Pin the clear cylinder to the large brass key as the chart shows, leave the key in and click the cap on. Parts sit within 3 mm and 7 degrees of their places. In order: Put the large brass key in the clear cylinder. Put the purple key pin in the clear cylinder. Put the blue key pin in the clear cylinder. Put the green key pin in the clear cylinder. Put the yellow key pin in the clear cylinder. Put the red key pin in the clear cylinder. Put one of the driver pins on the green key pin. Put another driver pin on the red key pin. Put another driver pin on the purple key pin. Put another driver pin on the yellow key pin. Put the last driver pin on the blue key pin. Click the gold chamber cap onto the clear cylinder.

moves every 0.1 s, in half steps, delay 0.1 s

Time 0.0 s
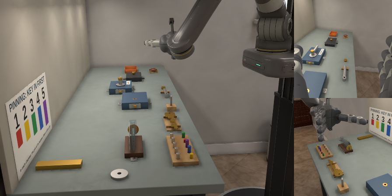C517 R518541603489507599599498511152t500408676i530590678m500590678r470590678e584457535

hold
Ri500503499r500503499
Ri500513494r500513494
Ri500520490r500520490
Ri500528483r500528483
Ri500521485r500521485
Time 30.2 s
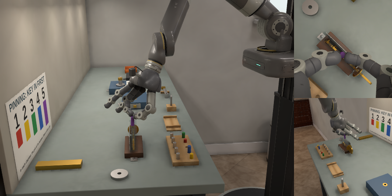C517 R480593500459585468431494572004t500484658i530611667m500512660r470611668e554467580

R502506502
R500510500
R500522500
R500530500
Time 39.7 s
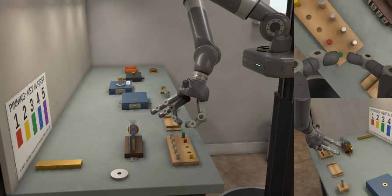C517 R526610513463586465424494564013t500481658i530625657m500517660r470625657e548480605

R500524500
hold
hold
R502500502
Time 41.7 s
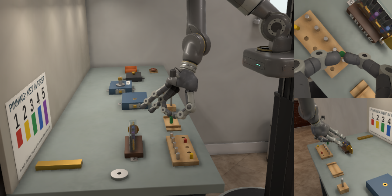C517 R509595504464587465424495564004t500483658i530612667m500511660r470611667e557464592

R405486452500500502500e469536471
R409494454
R419500460
R437506468
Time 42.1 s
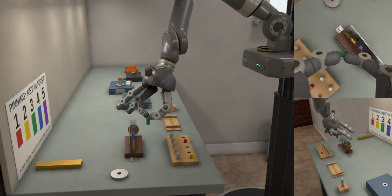C517 R489592493464587465424494564004t500483658i530611667m500511660r470611667e549474587

R462512481
R482516492
R494510498
R498502500
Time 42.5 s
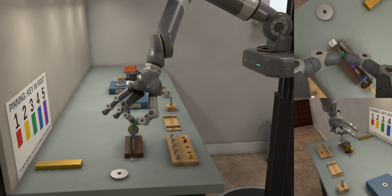C517 R481595489464587465424494564004t500483658i530611667m500511660r470611667e546479585

hold
hold
R500504500
R500510498
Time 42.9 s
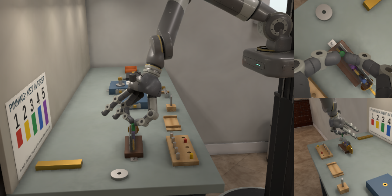C517 R481595489464586465424494564004t500483658i530611667m500511660r470611667e546480585

R500516498
R500520500
R500518502
R500512502
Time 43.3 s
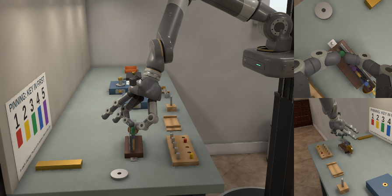C517 R481599489464586465424494564004t500483658i530611667m500511660r470611667e545481584

R500506500
hold
hold
hold
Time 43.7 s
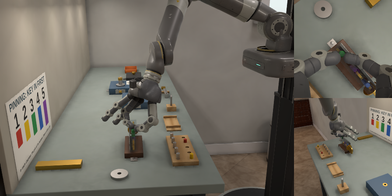C517 R481600489464586465424494564004t500483658i530611667m500511660r470611667e544482583

R500498500t500501499m500499499
R502492500t500499500m500499500
R508478498t500498500m500502500
R520464495t500497500m500503500
R548468483500496500500i500504497m500506500r500505497
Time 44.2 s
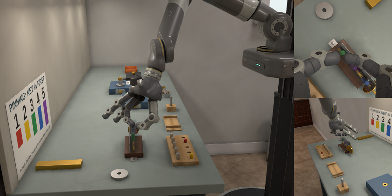C517 R483596488464586465424494564007t500482658i530611667m500512660r470611667e546478584

R577480474500490500500t500499500i500509494r500509494
R591492468498480500500i500510492r500510493
R593502466498472502500i500508494r500508494e510486502
R593512468498468500500i500505496r500505495
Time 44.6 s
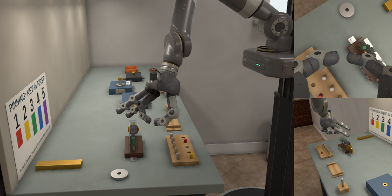C517 R502593482468586459416494553013t500481658i530621660m500517660r470621660e550472582

R593518468496466500500i500503497r500503497
R591528468496468500500i500501499r500502498
R585540470498472500500i500501499r500503497e482528492
R565556478500484500500e468552495
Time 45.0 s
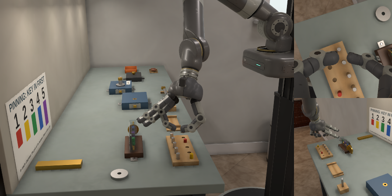C517 R522599474478585451405494532013t500481658i530622660m500517660r470621660e549474581

R542566487500494500500i500504496r500505496
R520562493498498500500r500503497
R506550498r500504496
R500536502i500504496
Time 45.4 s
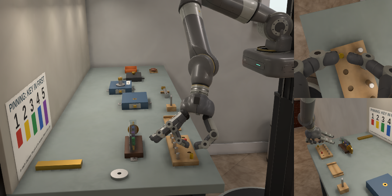C517 R528612472480584450404494529013t500481658i530622660m500517660r470623658e542488581

R500524502i500503497
R500512500
hold
hold
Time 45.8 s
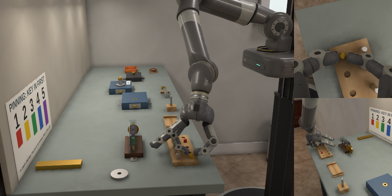C517 R528616472480584450404494529013t500481658i530621660m500517660r470625656e540491581

hold
Rt500505500m500495500
hold
Rt500505500m500495500
Rt500504500m500494500
Rt500500499i500503497m500497498r500498502
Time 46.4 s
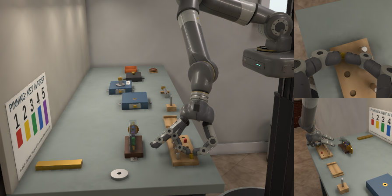C517 R528615472480584450404494529005t500485659i530621660m500513661r470625656e540491581

Rt500500498i500500499m500497497r500494505
R500490500i500499501r500493506
R500470500t500502499i500499501m500497499r500492506e512470500
R492446506t500503499r500493505e524444503
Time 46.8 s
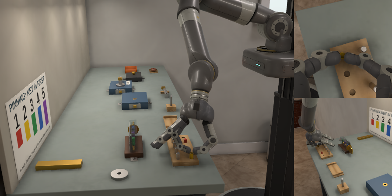C517 R528613472480584450404494529005t500484658i530618663m500512660r470618662e542488581

R476430517i500499500r500493505e538422503
R457432531e546414505
R443446541e538436515
R429460548i500494504e511482548
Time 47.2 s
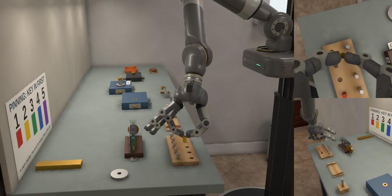C517 R519599479479584450405494529004t500485658i530616663m500512661r470611667e550472583

R421474554e486526582
R418482560e478550593
R416486560e480558590
R417490558e484560580
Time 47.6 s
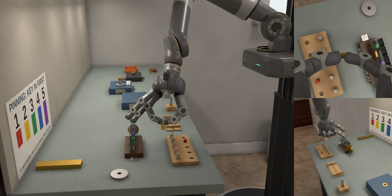C517 R501594491480584450405494529004t500485658i530611667m500512661r470611667e547481602

R419496558
R423500556
R433502548
R449506535
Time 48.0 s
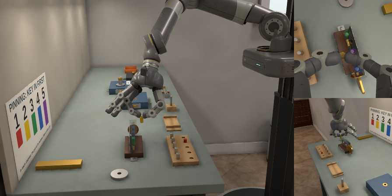C517 R484593503480584450404494529004t500485658i530611668m500512661r470611667e544493615

R471512521
R486514510
hold
R500502500
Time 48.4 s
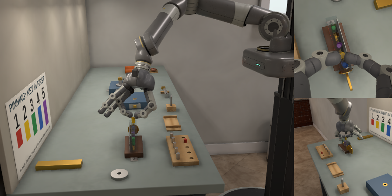C517 R480596506480584450404494529004t500485658i530611668m500512661r470611667e544498617

hold
hold
R500506500
R500512500
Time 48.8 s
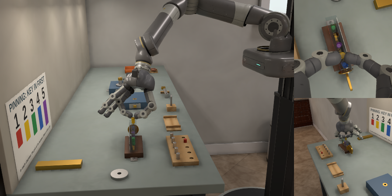C517 R480596506480584450404494529004t500485658i530611668m500512661r470611667e544497616

R500516500
R500516500
R500514500
R500508500
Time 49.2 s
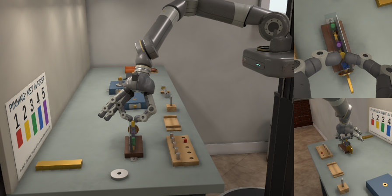C517 R480600506480584450404494529004t500485658i530611668m500512661r470611667e543499616

R500504500
hold
hold
hold
R500498500t500501500m500498499
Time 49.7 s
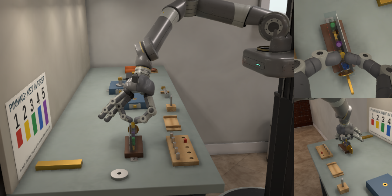C517 R480600506480584450404494529004t500485658i530611668m500512661r470611667e543500616

R504494500t500500499m500499500
R516486498t500498500m500502500
R534480497t500497500m500503500
R560484493500508500500t500496500m500503499
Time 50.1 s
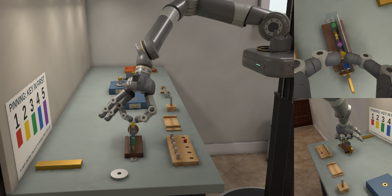C517 R482598506479584450404494529007t500484658i530611668m500514661r470611667e544496616

R576494494502516500500i500507495r500506496
R568502494502518498500t500499500i500510493m500502499r500510493
R544502495502516498500i500511492r500510492e528420435
R530504499502514498500i500507494r500507494
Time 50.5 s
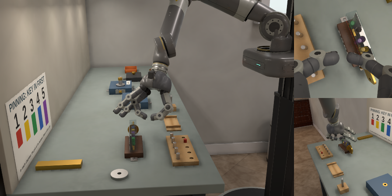C517 R496597505474585453408494540012t500481658i530618662m500517660r470618662e550475604

R528502499500514500500i500504496r500504496
R528500497500514500500i500502498r500503498e523456447
R534502497502514498500i500503497e510482480
R538508499502518498500i500503497e496506510
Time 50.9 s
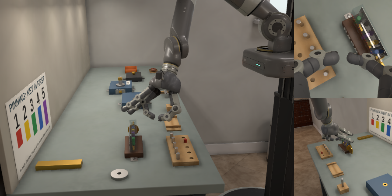C517 R503598504470585457413494549013t500481658i530620661m500517660r470624657e555466594

R540508497502522498500i500505496e487522526
R546508495500526500500i500503497
R560514493500530500500
R570522492502532500500i500505496
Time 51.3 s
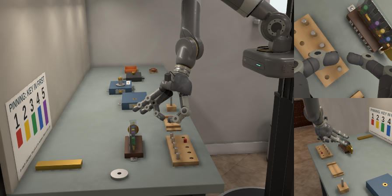C517 R512600504463585463423494564013t500481658i530620661m500517660r470624657e552471597

R570540492502526500500i500505496e473536469
R560554493500518498500e465552473
R536556497i500503497e466554481
R514550500e474550489
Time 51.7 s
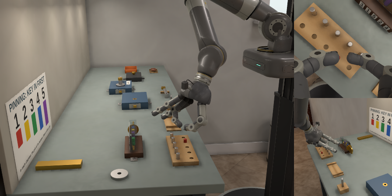C517 R526609503458586471435494576013t500481658i530623658m500517660r470624657e545480592

R504540502e482540496
R500526500e488526496
R500512500e494512498
Re498504500
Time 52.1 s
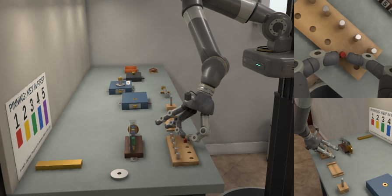C517 R527617503458586471435494576013t500481658i530625657m500517660r470624657e542487591

hold
hold
Rt500505500m500495500
hold
Rm500495500
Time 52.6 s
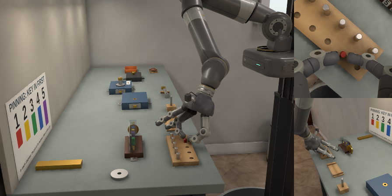C517 R527617503458586471435494576008t500483658i530625657m500515660r470624657e542487591

Rt500504500m500495500
Rt500500499m500499499
Ri500495504m500497498r500497502
R498496500t500500498i500493506r500495504
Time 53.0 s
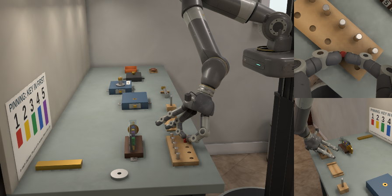C517 R527617503458586471435494576005t500485658i530624657m500513660r470624657e542487591

R498478500t500502499i500492506m500496499r500494505
R496454500i500493506r500492506
R482434498i500493505m500497499r500492506e534436505
R462424493t500503499e542430505
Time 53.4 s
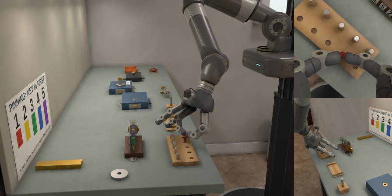C517 R526610502458586471435494576004t500484658i530616664m500512660r470616664e547477592

R434436488e534448501
R414452484i500498501r500498502e518472496
R402468484e504492492
R400478484e494508490
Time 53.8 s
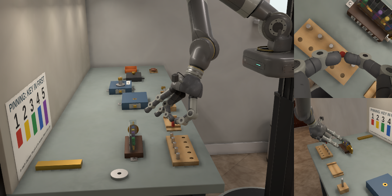C517 R511597500458586471435494576004t500485658i530611668m500512661r470612667e552470591

R402488484r500501499e484524492
R402492484r500503498e480532492
R416498488e478536493
R434502490e480534496
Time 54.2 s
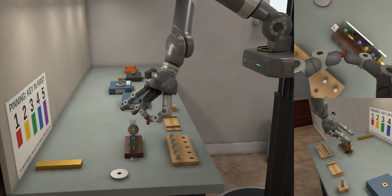C517 R489594496459586471435495576004t500485658i530610668m500512661r470614666e548476589

R458510495r500502498e484528494
R480516498e488520494
R492510500
hold
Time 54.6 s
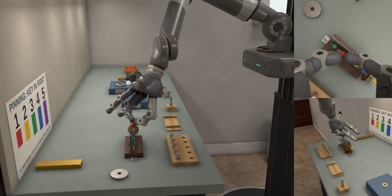C517 R481597495459586471435494576004t500485658i530610668m500512661r470612667e545481588

R502500500
hold
hold
R500504500
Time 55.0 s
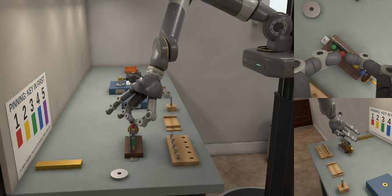C517 R481597495458586471435494576004t500485658i530610668m500512661r470611668e545481588

R500510500
R500516498
R500516498
hold
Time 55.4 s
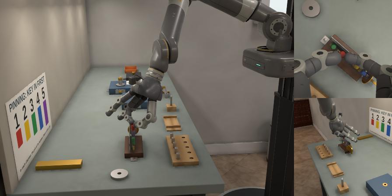C517 R481600495458586471435494576004t500485658i530610668m500512661r470611668e544483587

R502502502
hold
hold
R500498500t500502499r500504497
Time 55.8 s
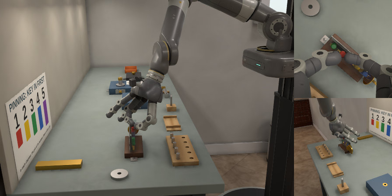C517 R481600495458586471435494576004t500485658i530610668m500512661r470611668e544483587

R500494500t500501500m500499500r500501499
R508478496t500499500m500501500r500501500
R520464489t500497500m500503500
R547466469500498502500t500496500m500504500
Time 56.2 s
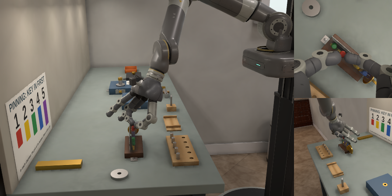C517 R482597494458586471435494576005t500484658i530610668m500513661r470611669e546479587

R575480452500496502500i500506496m500504500r500507495e517472472
R587496444500494502500i500510493r500510493e513480468
R589508444498492502500i500511492r500510492e507490464
R587522448498490502500i500508493r500507494e501504462
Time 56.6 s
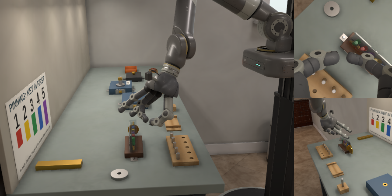C517 R498594484458585469432494573012t500481658i530617663m500517661r470619662e549474580

R583536450498490502500i500505496e493518462
R567554460498494502500i500503497e483538464
R547564471498496502500r500501499e477550469
R526564485i500501499r500501499e477552479
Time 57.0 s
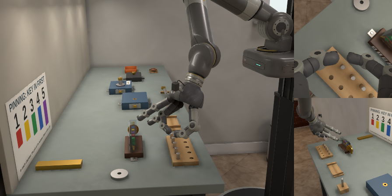C517 R515603473458584465428493569013t500481658i530624658m500517661r470624658e546482572

R508554496e478548489
R502540500r500502498
R500528502
R500514500
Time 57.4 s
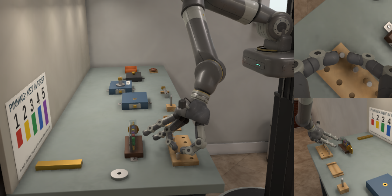C517 R517614472458584465428493569013t500481658i530625657m500517661r470623659e542490570

hold
hold
hold
R500496502
hold
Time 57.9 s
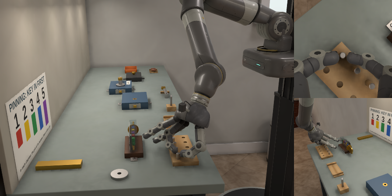C517 R517615472458584464428493569013t500481658i530625657m500517661r470623659e542490570

R500496502
hold
hold
hold
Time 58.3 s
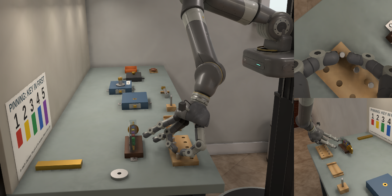C517 R517614472458584464428493569013t500481658i530625657m500517661r470623659e542490570

Rt500505499m500494499r500502498
hold
Rt500505500
Rt500504500m500495500
Rt500500499i500499501m500498499r500502498
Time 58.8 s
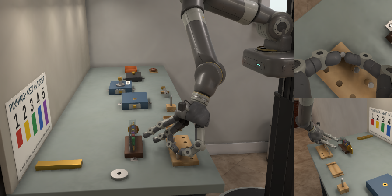C517 R517614472458584464428493569004t500485659i530625657m500513661r470622660e542490570

Ri500495505m500497498r500499500
R500492500i500493506r500498502
R500472500t500503498i500493506m500496498r500498502
R494450504t500503499i500495504
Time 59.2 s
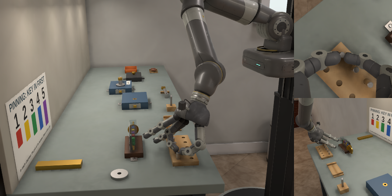C517 R517612472458584464428493569005t500484658i530619662m500512660r470618663e543487570

R486432508i500495504r500499500e524446519
R468430515e523448529
R445440525r500498501e519458532
R427454532r500494504e513472536
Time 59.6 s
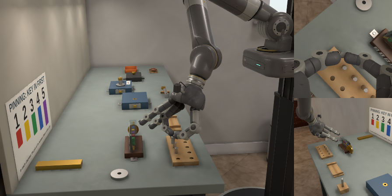C517 R510597476458584465428493569004t500484658i530614666m500512660r470616664e548476576

R419468536e503488536
R417480538e497502534
R417490538e491512532
R425496534e489518528
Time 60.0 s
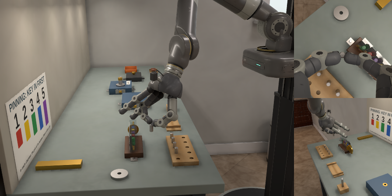C517 R492593484459584464428494569004t500484658i530614666m500512660r470611668e548476583

R437500528e487520524
R456506519
R476514511
R490514506
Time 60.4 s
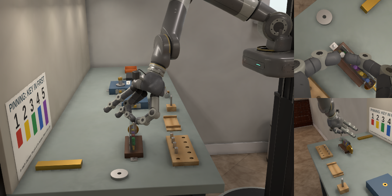C517 R481594489459584464428494569004t500484658i530614666m500512660r470611668e545480587

hold
hold
hold
hold
R500506500
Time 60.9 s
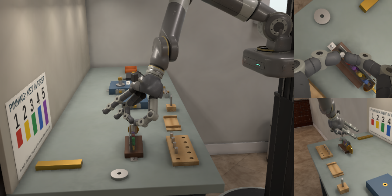C517 R481595489458584464428493569004t500484658i530614666m500512660r470611668e545481587

R500512498
R500518498
R500520500
R500516502
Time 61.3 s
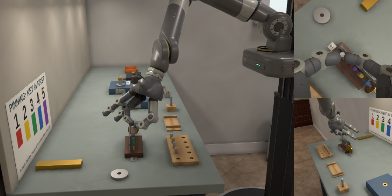C517 R481598488459584465428493569004t500484658i530614666m500512660r470611668e544483586

R500512502
R500506500
hold
hold
